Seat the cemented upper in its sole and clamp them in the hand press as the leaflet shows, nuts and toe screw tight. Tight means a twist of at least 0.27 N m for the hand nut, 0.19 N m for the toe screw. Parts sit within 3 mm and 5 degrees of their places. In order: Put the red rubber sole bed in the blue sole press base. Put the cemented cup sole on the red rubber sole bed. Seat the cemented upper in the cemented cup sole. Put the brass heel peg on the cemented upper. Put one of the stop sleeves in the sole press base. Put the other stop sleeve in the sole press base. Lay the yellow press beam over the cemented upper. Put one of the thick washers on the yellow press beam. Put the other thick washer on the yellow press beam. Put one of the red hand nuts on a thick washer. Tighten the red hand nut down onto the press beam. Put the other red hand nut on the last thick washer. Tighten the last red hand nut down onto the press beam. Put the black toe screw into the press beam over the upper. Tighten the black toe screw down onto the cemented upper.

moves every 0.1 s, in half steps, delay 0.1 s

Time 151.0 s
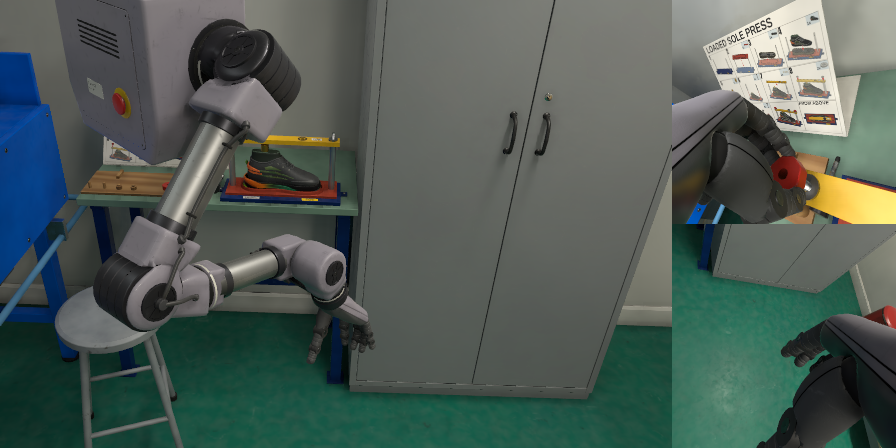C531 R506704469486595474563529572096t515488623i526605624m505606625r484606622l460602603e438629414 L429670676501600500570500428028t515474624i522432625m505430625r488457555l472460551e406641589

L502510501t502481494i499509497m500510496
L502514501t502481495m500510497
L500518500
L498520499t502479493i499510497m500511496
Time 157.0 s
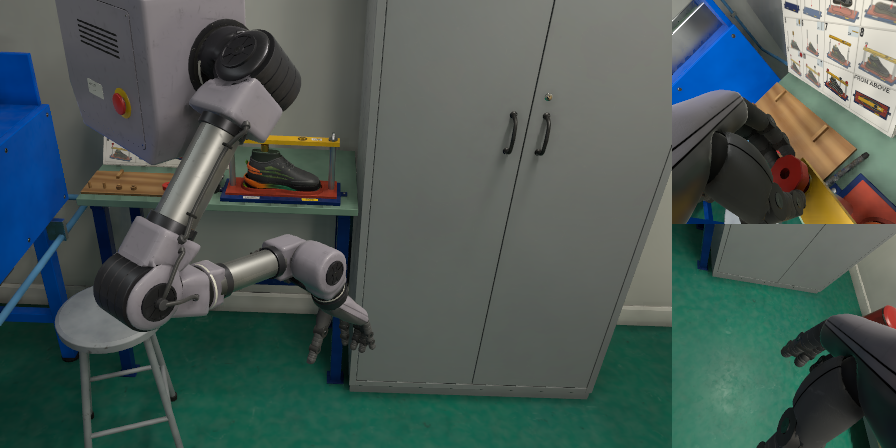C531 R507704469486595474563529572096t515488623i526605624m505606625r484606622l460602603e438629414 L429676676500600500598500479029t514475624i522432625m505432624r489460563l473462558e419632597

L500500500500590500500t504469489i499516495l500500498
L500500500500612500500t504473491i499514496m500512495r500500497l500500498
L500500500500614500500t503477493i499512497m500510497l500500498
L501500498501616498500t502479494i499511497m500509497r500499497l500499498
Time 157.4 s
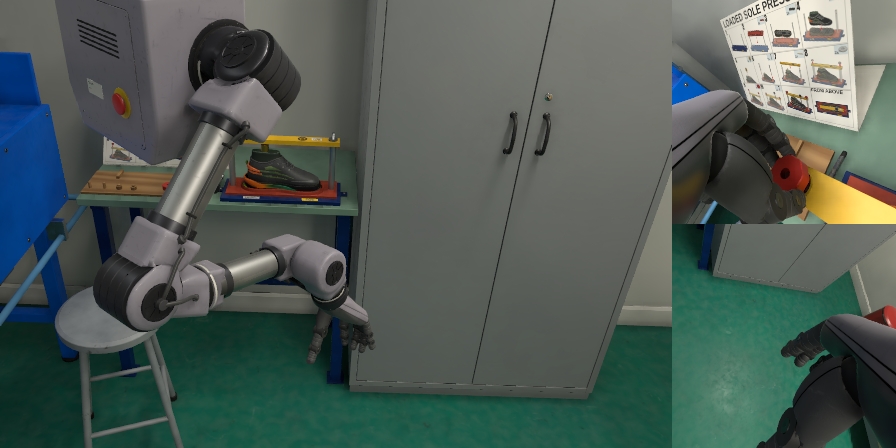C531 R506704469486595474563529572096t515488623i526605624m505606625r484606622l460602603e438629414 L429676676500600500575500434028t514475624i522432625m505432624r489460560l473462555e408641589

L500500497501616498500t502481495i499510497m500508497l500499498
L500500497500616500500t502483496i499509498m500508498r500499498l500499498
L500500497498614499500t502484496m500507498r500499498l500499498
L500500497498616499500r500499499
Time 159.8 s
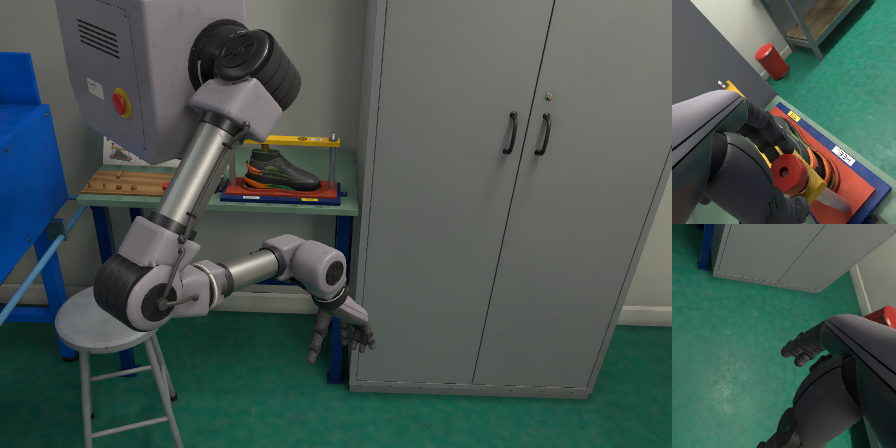C531 R506704469486595474563529572096t515488623i526605624m505606625r484606622l460602603e438629414 L428676676498600500402498520044t515483624i523424625m505424625r488459559l473461553e380623608

L505498496501386496500r500500504l500501504
L507498500502386497500r500500503l500501503
L506500499502386497500
L504500501504384498500
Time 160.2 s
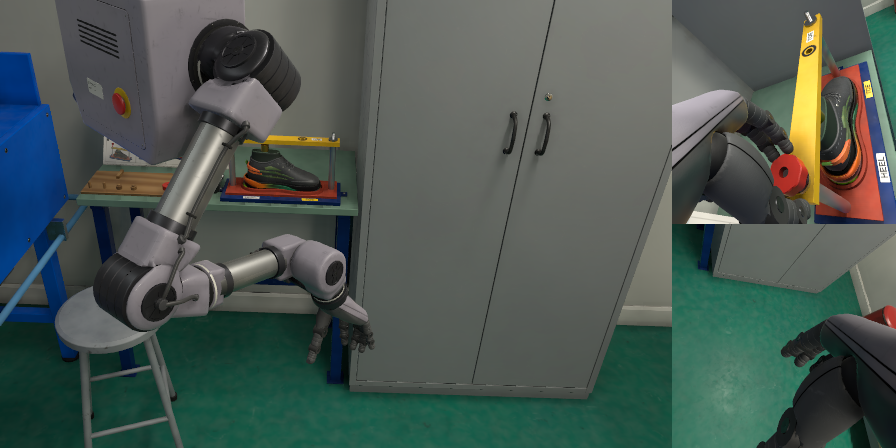C531 R506704469486595474563529572096t515488623i526605624m505606625r484606622l460602603e438629414 L428676675499600499413498451046t515484624i523423625m505423625r489460565l473462558e365630595

L503500502503382500500
L502498504503382500500
L502498504502384501500
L502500504502384501500
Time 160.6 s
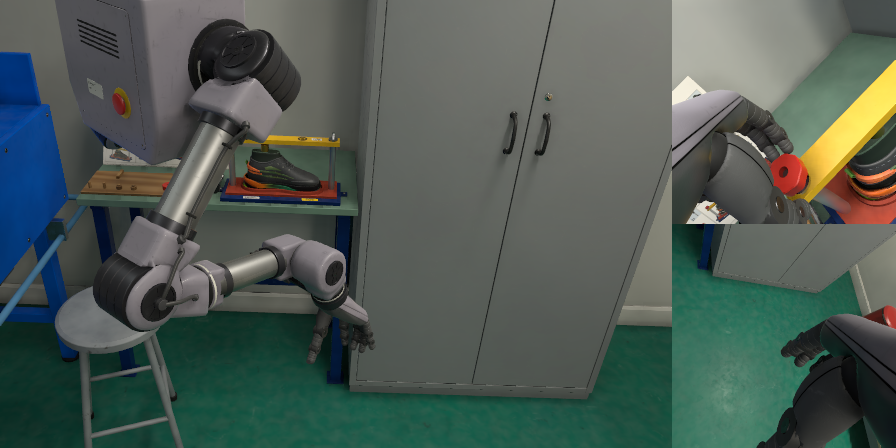C531 R506704469486595473563529572096t515488623i526605624m505606625r484606622l460602603e438629414 L428676676501600499485499401046t515484624i523423625m505423625r489460566l473463559e377642586

L503500502500386503500
L500500503500386503500
L500498503500382503500t500498500i500502500m500502500
L500498503500384503500t500495500i500505500m500506500
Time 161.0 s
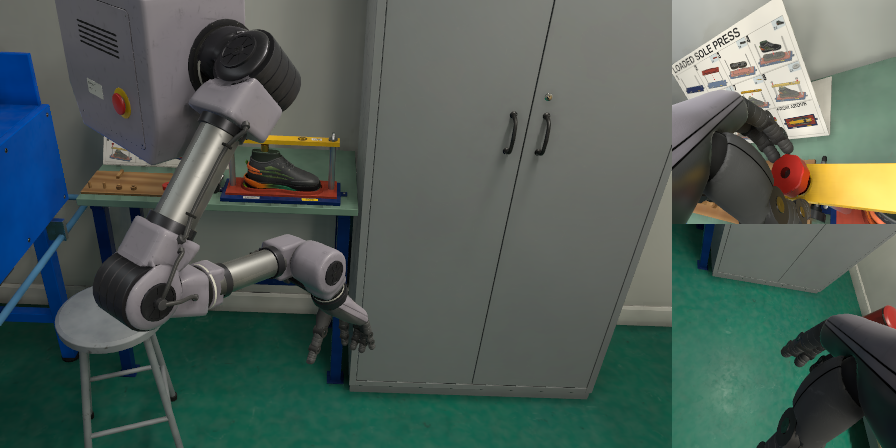C531 R506704469486595473563529572096t515488623i526605624m505606625r484606622l460602603e438629414 L428676676502600500561499421046t515484624i523423625m505423625r489460566l473463559e402643587

L502496501499394504500t500491500m500505500
L500496500499432504500t500494500i500505500m500505500
L500498500499474502500i500505500m500505500
Lt500497500i500505500m500505500
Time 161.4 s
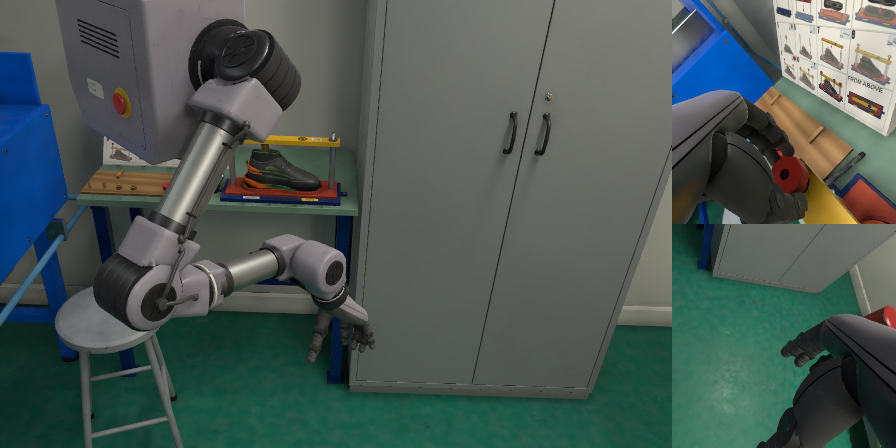C531 R507704469486596474563529572096t515488623i526605624m505606625r484606622l460602603e438629414 L429675677500600501597500477034t515477624i523428625m505428625r489460566l473463559e418633596

Lt501492498i500504499m500504498r500500499
L503500500500510500500t502477493i499510497m500509496r500500497l500500498
L503500500500548500500t504465487i499516495m500515493
L501500498500588500500t503469489i499515495m500515494r500500497l500500497
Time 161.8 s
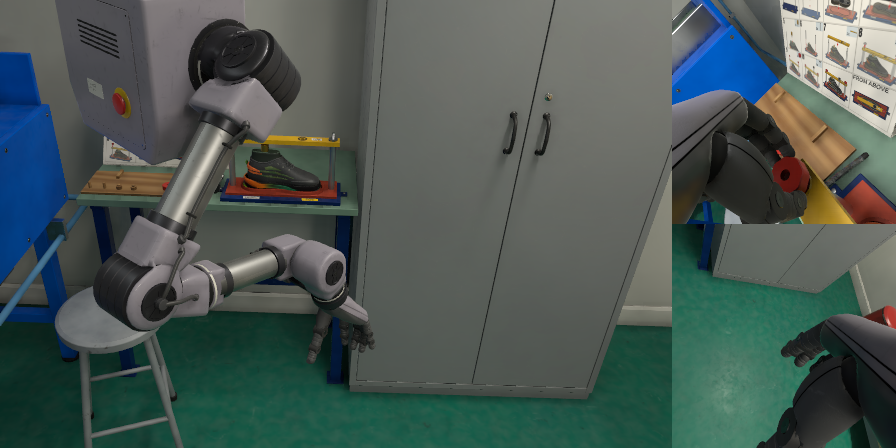C531 R506704469486595474563529572096t515488623i526605624m505606625r484606622l460602603e438629414 L428676676500600500597500477030t515476624i523430625m505430625r489460565l473462559e418633596

L500500497500610500500i499516495m500516494r500500497
L498500499500616500500t502471490i499516496l500500498
L498500499501618498500t501473491i499515496m500515495r500500497l500500498
L498500499501618498500t501475492i499513497m500513496r500499497l500500498
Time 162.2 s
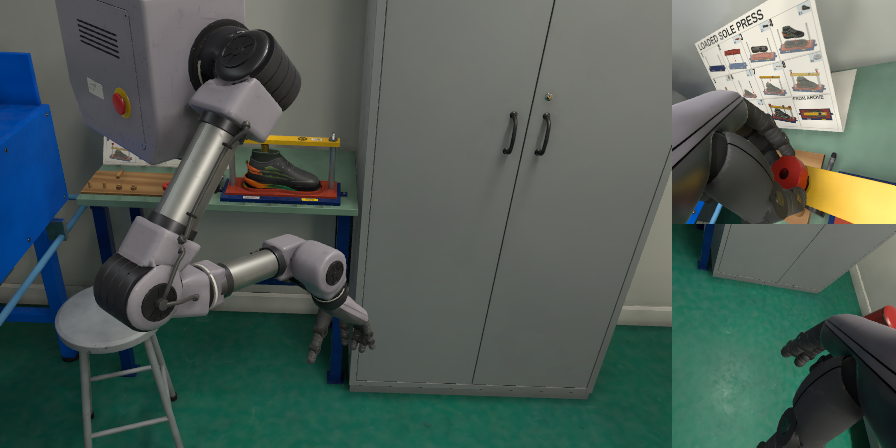C531 R506704469486595474563529572096t515488623i526605624m505606625r484606622l460602603e438629414 L429676676500600499561499421028t516474624i522431625m505431625r489460561l473462556e403643587

L497500498501614498500t501477493i499512497m500512496l500499498
L497500498500614500500t500479494i499510497m500511496r500499498l500499498
L497500498500616500500t500481495i499509498m500510497r500499498l500499498
L498500499498614499500t500483496m500509497l500499498
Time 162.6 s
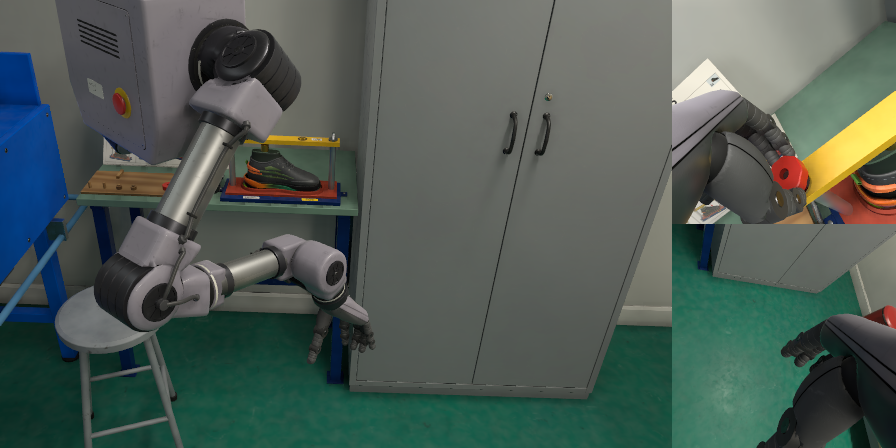C531 R506704469486595474563529572096t515488623i526605624m505606625r484606622l460602603e438629414 L429676676499600500483500401028t516474624i522431625m505431625r488459558l473462553e378642586

L497500498500614497500i499508498r500499499
L496500499500614497500t501484496r500499499l500499499
L496502499498614499500r500499499l500499499
L496502502497614500500t500484496
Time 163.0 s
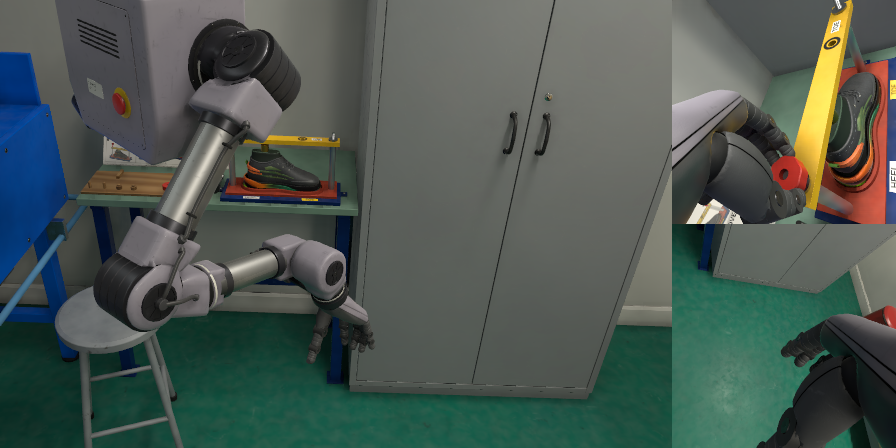C531 R506704469486595474563529572096t515488623i526605624m505606625r484606622l460602603e438629414 L428676675499600500417499444029t515474624i522431625m505430625r488458556l472461551e364630595

L496500502498614499500
L496500502498612499500t500482495i499510498m500510497
L496500502498598499500
L499500502497586500500
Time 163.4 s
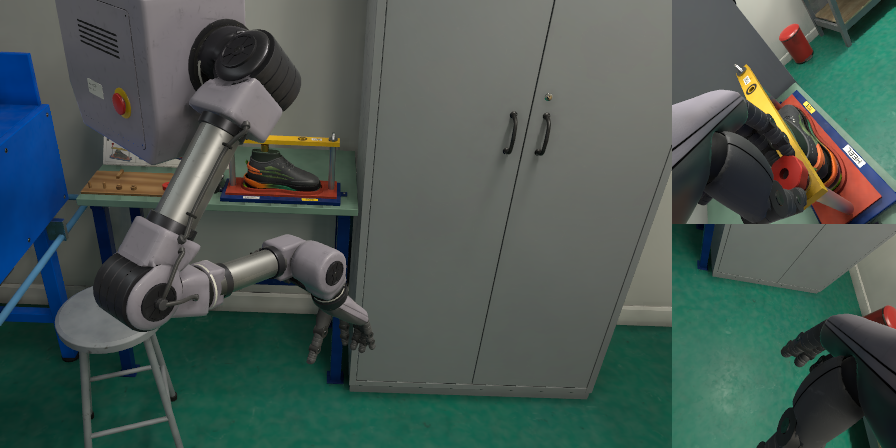C531 R506704469486595474563529572096t515488623i526605624m505606625r484606622l460602603e438629414 L428676676499600501402499520029t516474624i522431625m505430625r488457556l472460551e379624608

L499500502497572500500t499487497i500508499m500508498
L500500500499546502500t500497499i500502499m500503499
L501500498t500501500i500500499m500500499
Li500499500m500499500
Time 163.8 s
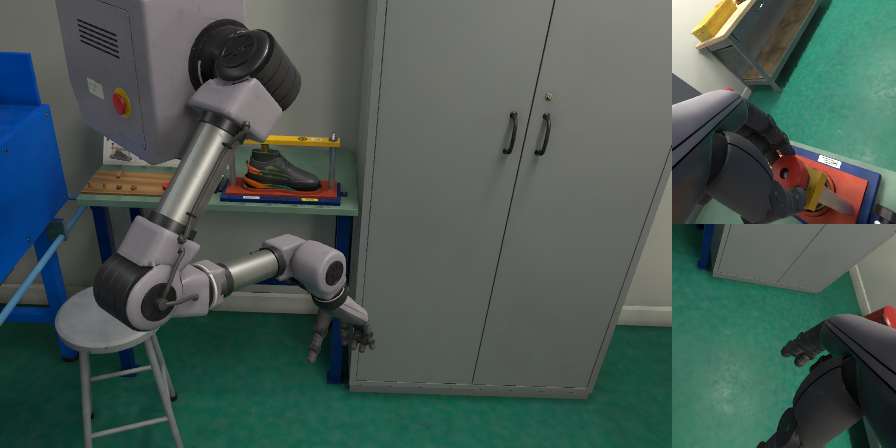C531 R507704469486595474563529572096t515488623i526605624m505606625r484606622l460602603e438629414 L428676676501600500423501564029t516474624i523430626m505430625r488457556l472460551e400613617

L500500500499494502500t499501500i500499500m500499500
L500500500499470502500i500499500m500499500
L498500499500442500500t500503500i500497500m500497500
L497502498500424500500t500508500i501493500m500494500r500501503l500501503
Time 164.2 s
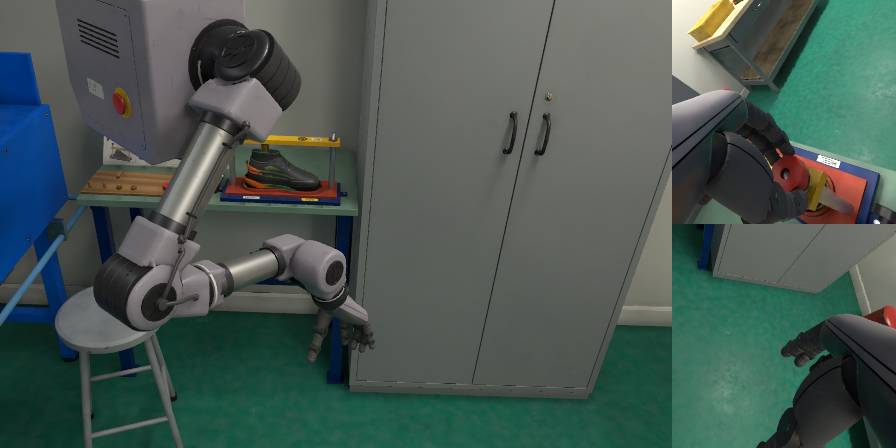C531 R507704469486595474563529572096t515488623i526605624m505606625r484606622l460602603e438629414 L428676676500600500420500560034t516477624i523428625m505428625r488457556l472460551e398615616

L500500497500408500500t500507500r500502506l501502505
L503500500500394497500i500497500r500502508l501502506
L502500497500386497500r500502506l500501505
L502500497501384496500r500501504l500500504
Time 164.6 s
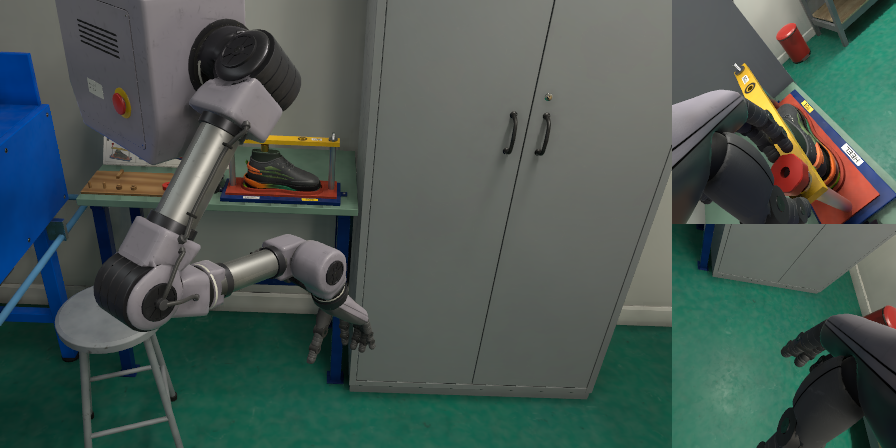C531 R506704469486595474563529572096t515488623i526605624m505606625r484606622l460602603e438629414 L428676676498600500400498502046t516483624i523422625m505423625r489459561l473462555e375625605

L504498498502384497500r500500502
L506498499502384497500r500500502
L504500501501386498500
L503500502503382500500
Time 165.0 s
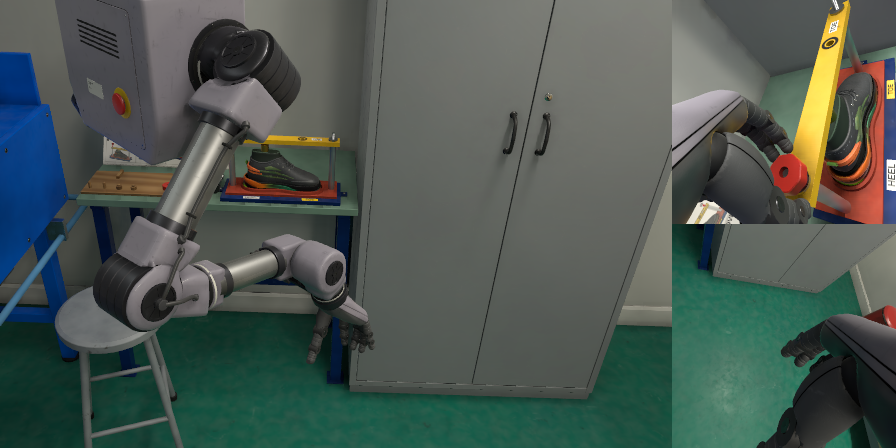C531 R506704469486595474563529572096t515488623i526605624m505606625r484606622l460602603e438629414 L428676675499600499429499430046t515484624i523423625m505422625r489460565l473462559e365632593

L503500502503382500500
L500500503502384501500
L500500503500382503500
L500500503500384503500
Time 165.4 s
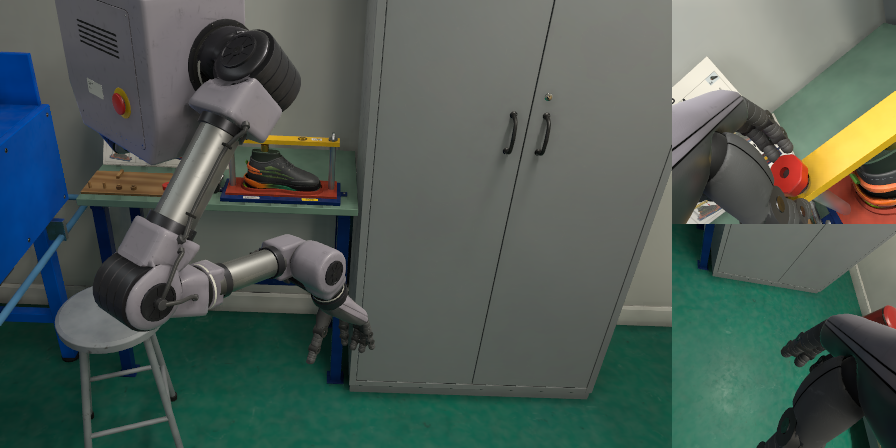C531 R506704469486595473563529572096t515488623i526605624m505606625r484606622l460602603e438629414 L428676676502600499503499400046t515484624i523423625m505422625r489460566l473462559e383643585

L502500501500384503500
L500498503500382503500t500499500i500502500m500502500
L500498503499384504500t500495500i500505500m500505500
L500498503499394504500t500492500i499508500m500509500
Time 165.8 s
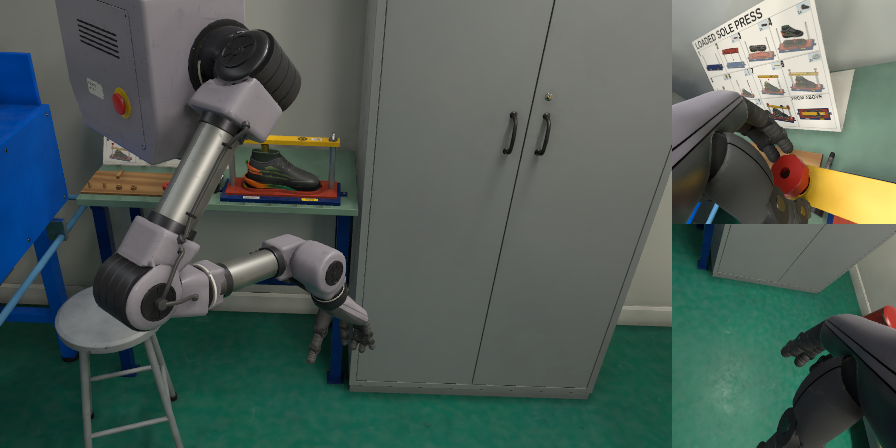C531 R506704469486595474563529572096t515488623i526605624m505606625r484606622l460602603e438629414 L429676676502600500575499434046t515484624i523423625m505423625r489460566l473462559e407641589

L500498500500430503500t500490500i500505500m500505500
Lt500497500i500505500m500505500
L498500496499494502500t500501500i500501500m500501499
Lt501487497i499507499m500508498r500500498l500500499
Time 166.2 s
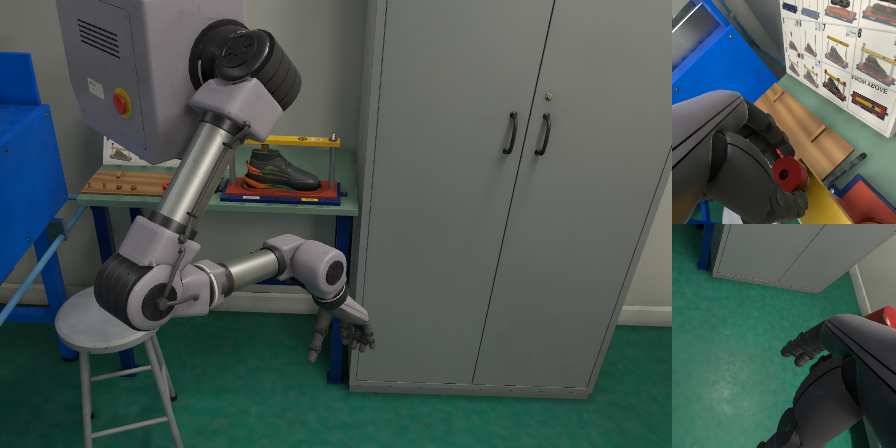C531 R507704469486595474563529572096t515488623i526605624m505606625r484606622l460602603e438629414 L429676677501600501598500479033t515477624i523430625m505429626r489460566l473462559e418633597

Lt502472491i499513496m500513495r500500497l500500497
L500500500500508500500t503464486i499517494m500517493
L500500500500546500500t501472491i499513496m500512495r500500497
L500500500500586500500t501476493i499512497m500512496r500500497l500500498
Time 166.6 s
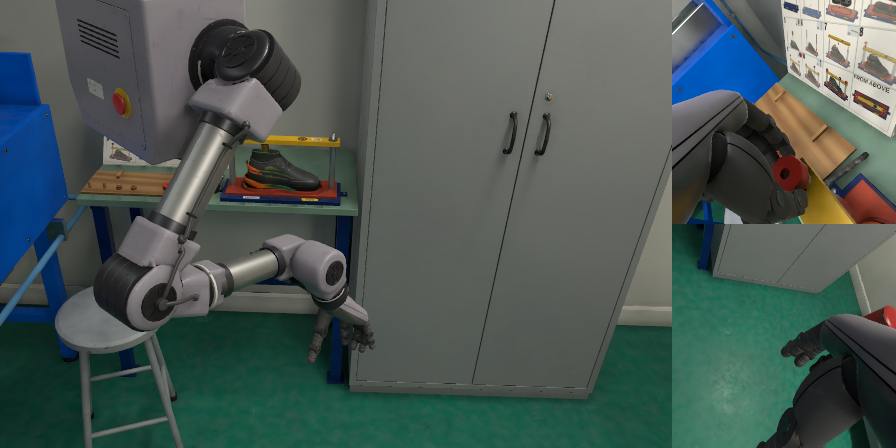C531 R506704469486595474563529572096t515488623i526605624m505606625r484606622l460602603e438629414 L429676676500600500598500479029t516476624i522432625m505432625r489460564l473462557e418633596

L498500499500608500500l500500498
L500500497500616500500m500513496r500500497l500500498
L500500497500616500500l500499498
L498500499500616500500t501479494i499511497m500511496r500499497l500499498
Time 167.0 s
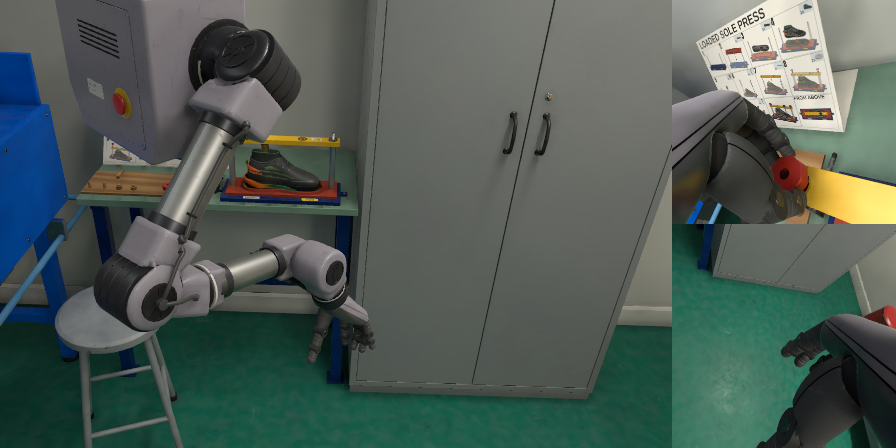C531 R507704469486595474563529572096t515488623i526605624m505606625r484606622l460602603e438629414 L429676676500600500561500421029t515475624i522432625m505432625r489460560l473462555e403643587

L498500499501616498500t501481495i499510498l500499498
L498500499500614497500t501482496i499509498m500510497r500499498l500499498
L500500497498616499500t501483496i499508498m500509497r500499498
L498500496498616499500t501484496r500499499
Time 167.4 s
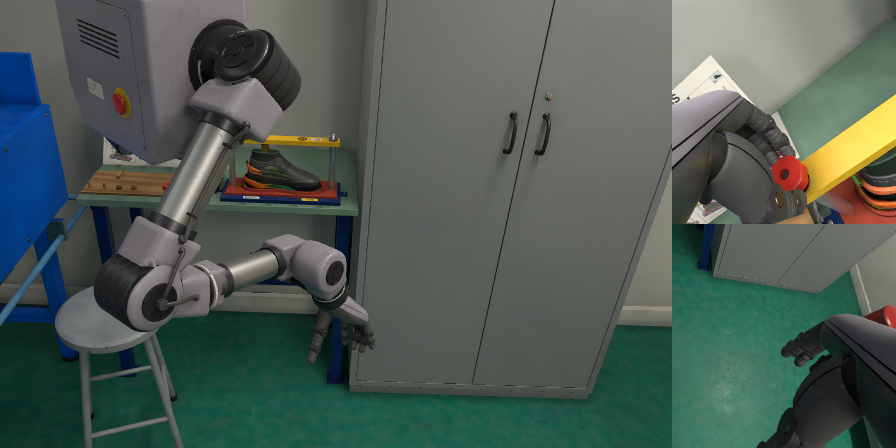C531 R506704469486595474563529572096t515488623i526605624m505606625r484606622l460602603e438629414 L429676676500600500486500401029t515476624i522432625m505432625r488459557l472461552e379642585

L497500498500616497500i500507498m500508497r500498499l500499499
L497500498500616497500t501485496
L496500499498614499500t501484496i499508498m500509497
L497500500498614499500t501482495i499509498m500511497
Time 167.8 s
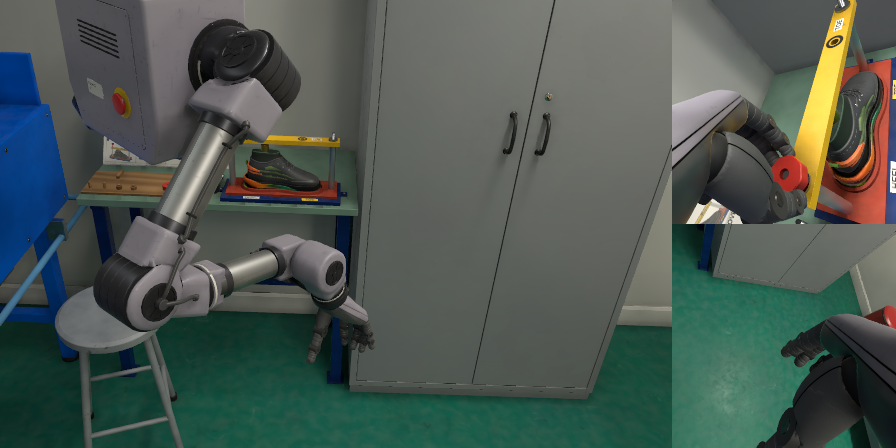C531 R506704469486595474563529572096t515488623i526605624m505606625r484606622l460602603e438629414 L428676676499600500418499442029t515476624i522432625m505431625r488457556l472460551e365631595

L496500502498616499500t502480494i499511497m500512496
L496500502498614499500t501479494
L497500500497600500500
L499500502497586500500
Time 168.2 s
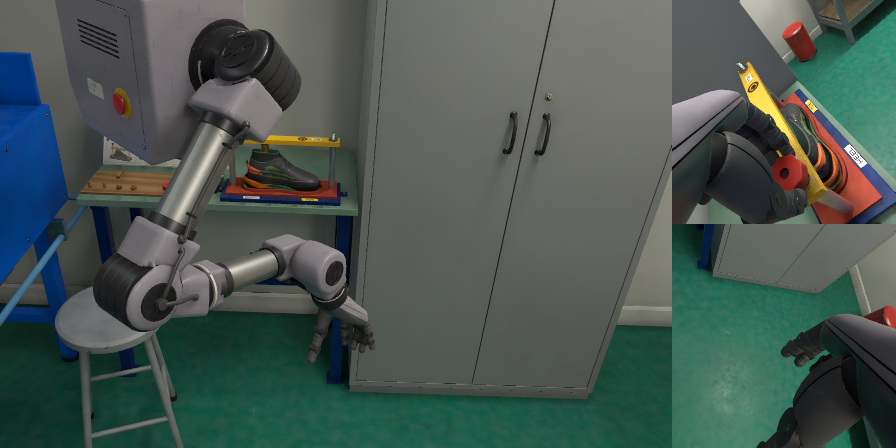C531 R506704469486595474563529572096t515488623i526605624m505606625r484606622l460602603e438629414 L428676676500600501402499518029t516475624i522431625m505431625r488457556l472459551e379624607

L499500502499574502500t500484496i499509498m500510497
L498498499499550502500t500494499i500503499m500504499
Lt500501500i500499500m500500501
L498500499499506502500m500499500
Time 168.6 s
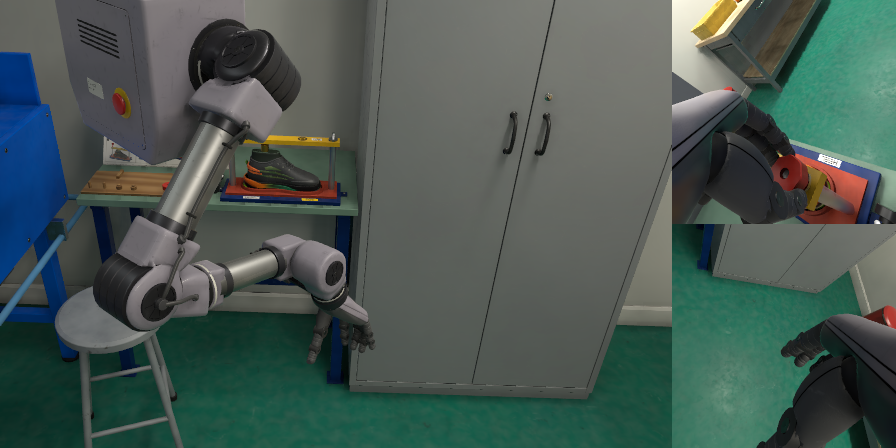C531 R507704469486595474563529572096t515488623i526605624m505606625r484606622l460602603e438629414 L428676676501600500423500564030t516476624i522431625m505431625r488457556l472459551e400613617

L498500499499498502500
L500500500499476502500t500501500i500499500m500499499
L500502500500448500500t500502500i500497500m500498499
L498502499500432500500t500506500i501493500m500493500r500501502l500501502
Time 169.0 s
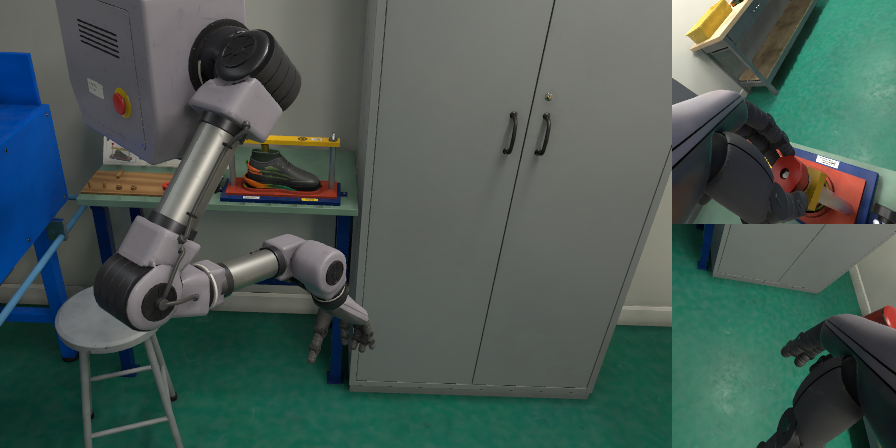C531 R507704469486595474563529572096t515488623i526605624m505606625r484606622l460602603e438629414 L428676676500600500421500561033t516478624i523429625m505429625r488457556l472459551e399614616

L500500497500416500500i501493500r500502506l500501504
L501498498500398500500i500496500r500503507l500501504
L501500496500388497500r500502507l500501505
L504500495501386496500t499501500l500501504
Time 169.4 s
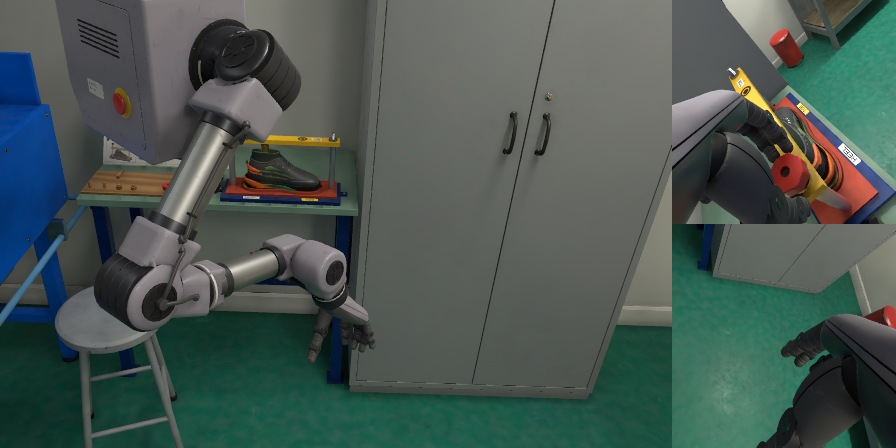C531 R506704469486595474563529572096t515488623i526605624m505606625r484606622l460602603e438629414 L428676676497600500400497507045t516483624i523422625m505423625r489459561l472460554e376625606

L507500498502384497500r500500503l500501504
L507498500502386497500l500501503
L504498501502384497500
L503500502504384498500
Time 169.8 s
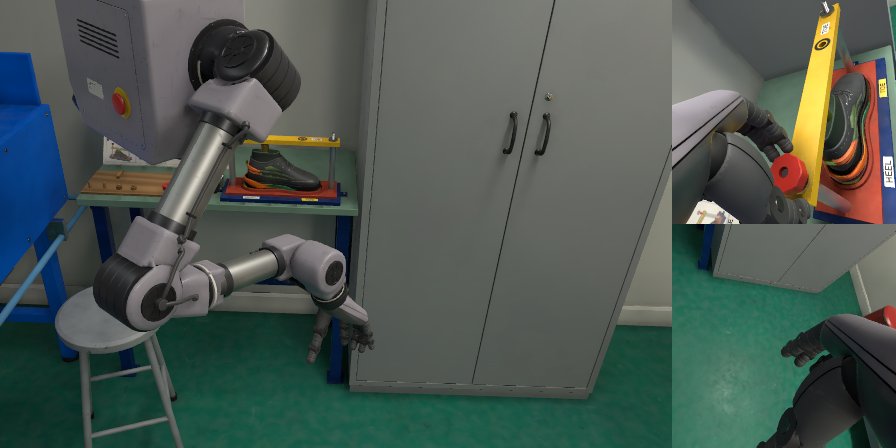C531 R506704469486595474563529572096t515488623i526605624m505606625r484606622l460602603e438629414 L428676675499600498425498433046t515484624i523422625m505423625r489460565l473462559e365632593

L503500502503384500500
L503500502502382501500
L500498503500386503500
L500500503500386503500
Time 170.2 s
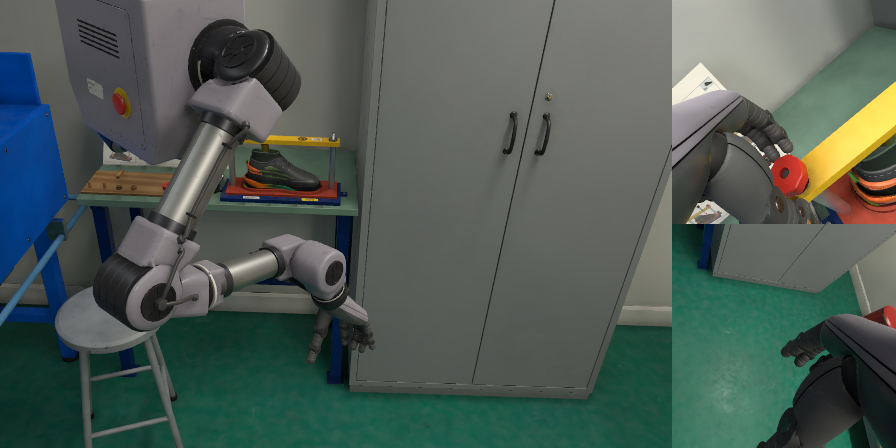C531 R506704469486595473563529572096t515488623i526605624m505606625r484606622l460602603e438629414 L429676676501600499497499400046t515484624i523422625m505423625r489460566l473462560e381643585

L502500501500384503500
L502500501500384503500t500499500m500501500
L500498503500384503500t500496500i500504500m500504500
L500498503500388503500t500492500i499507500m500508500
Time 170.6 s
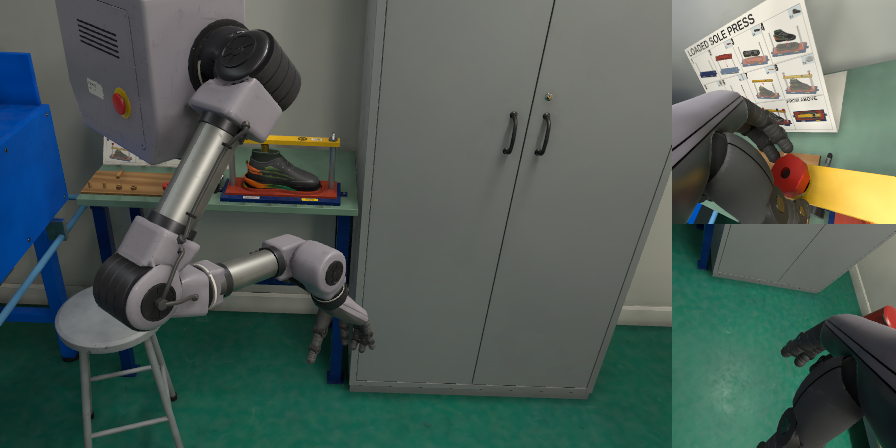C531 R506704469486595473563529572096t515488623i526605624m505606625r484606622l460602603e438629414 L428676676502600500571499429046t515484624i523422625m505423625r489460566l473462560e405642588

L502498501500418503500t500490500i499510500m500505500
L500498500499458502500t500496500i500505500m500505500
Lt501500500m500502500
Lt502486496i499507498m500509497r500500499l500500498
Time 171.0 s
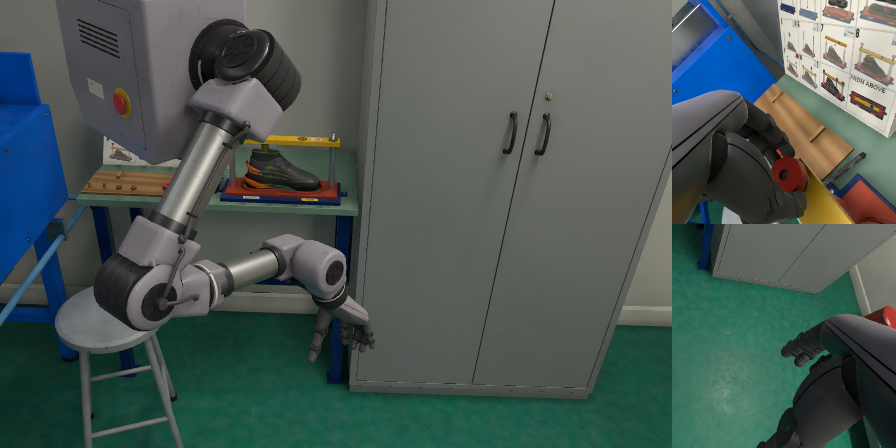C531 R507704469486596474563529572096t515488623i526605624m505606625r484606622l460602603e438629414 L429676677501600501598499479033t514477624i523430626m505428626r489460566l473462560e418633597

L501500498499502502500t503473492i499512497m500513495r500500497
L503500500500532500500t502479495i499509498m500509497l500500497
L502500501500576500500t502478494i499510498m500509497r500500497
L500500500500604500500t502477493i499512497m500511496r500500497l500500498
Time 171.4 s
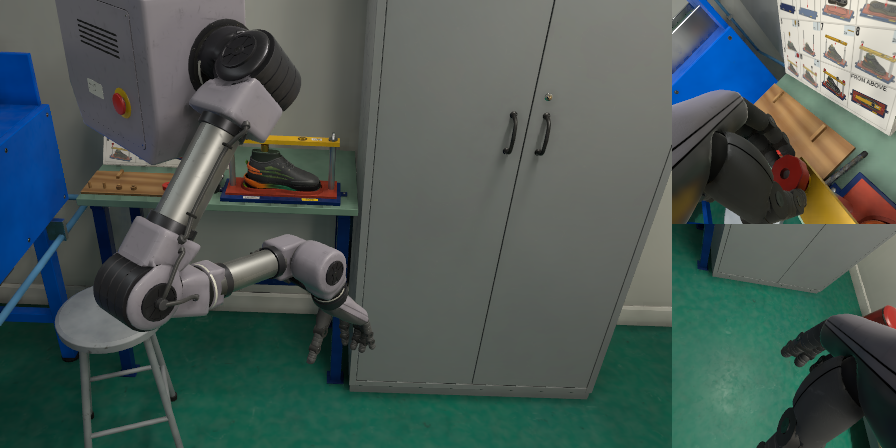C531 R507704469486595474563529572096t515488623i526605624m505606625r484606622l460602603e438629414 L429676676500600500596500472029t515475624i522431625m505431625r489460563l473462558e417634595

L500500500500612500500t502481494i499510497m500509496l500500498
L500500500501616498500t502480494m500510496r500500497l500500498
L501500498501614498500t502478493i499511497r500499497l500500498
L500498497501614498500t503476492m500511496l500499498
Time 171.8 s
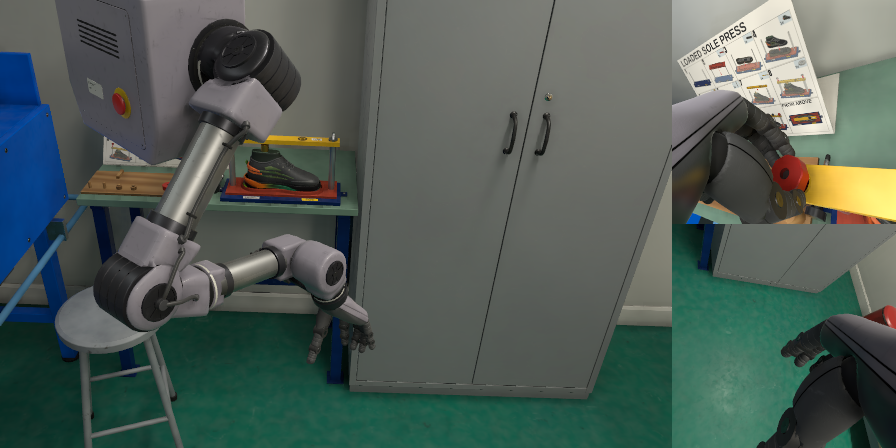C531 R506704469486595474563529572096t515488623i526605624m505606625r484606622l460602603e438629414 L429676676500600499549499413029t515475624i522431625m505431625r489460560l473462555e399644586

L500498497501614498500i499512497r500499498l500499498
L498498499501614498500r500499498l500499498
L500498500498614499500t502477493l500499498
L498500499498614499500t502478493r500499499
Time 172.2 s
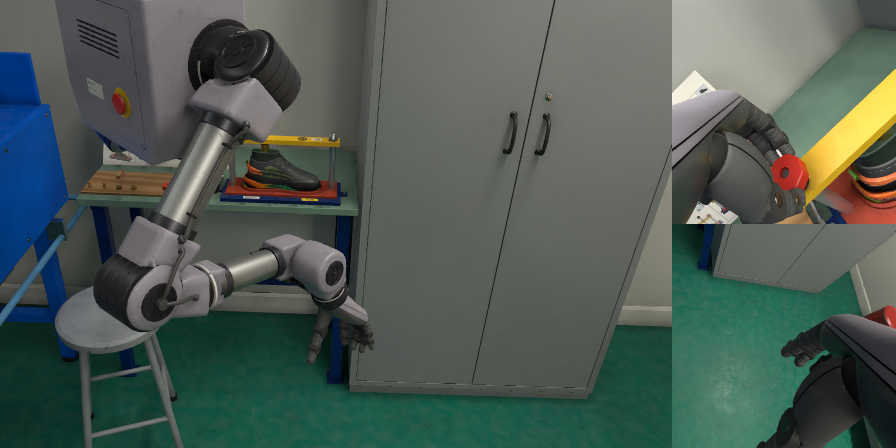C531 R506704469486595474563529572096t515488623i526605624m505606625r484606622l460602603e438629414 L428676676499600500471500404029t515474624i523430625m505431625r488459557l473461553e375641586

L498500499497616498500
L498500499497612498500t502479494i499512497m500511497r500499499l500499499
L497500500497614498500t502480494i499511497
L497500500498614499500
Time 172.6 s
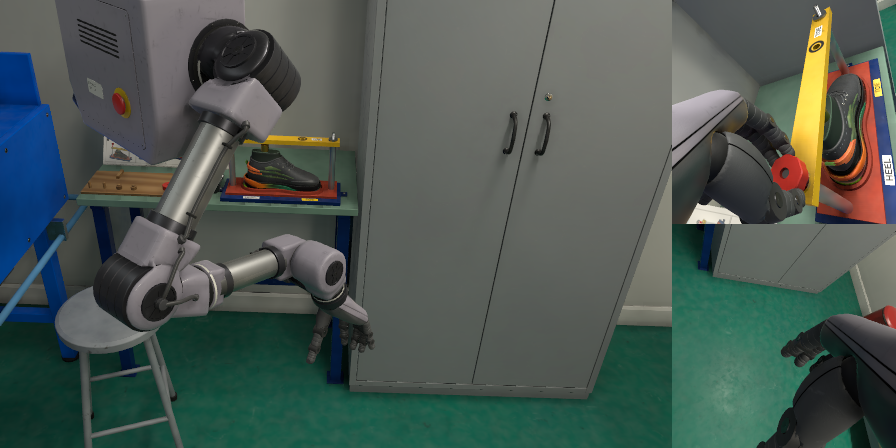C531 R506704469486595474563529572096t515488623i526605624m505606625r484606622l460602603e438629414 L428676676499600500411499454029t514474624i523430625m505431625r488458556l472460551e365629597

L497500500498614499500t502481495m500510497
L497500500498604499500
L497498500497588500500
L497500500499576502500
